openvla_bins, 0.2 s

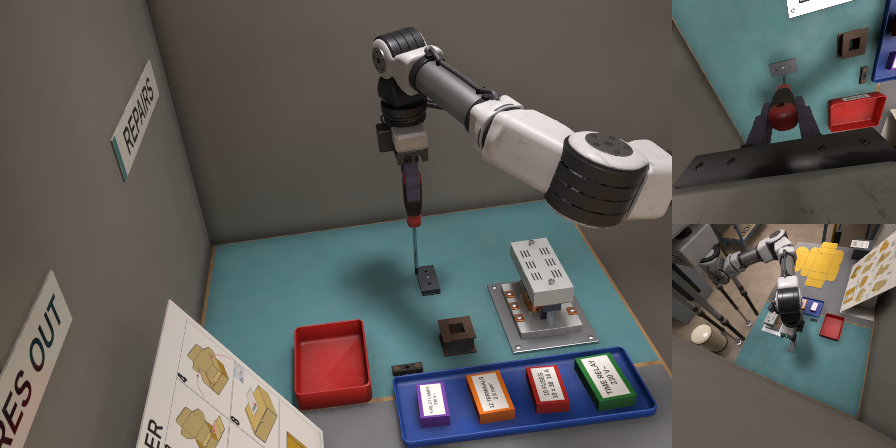R 120 -58 1175, 13 83 54, 7 53 -84, 31. Base. Camera 785, -13 -84 -53

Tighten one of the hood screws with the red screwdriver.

146 110 109 124 103 112 51 128 128 128
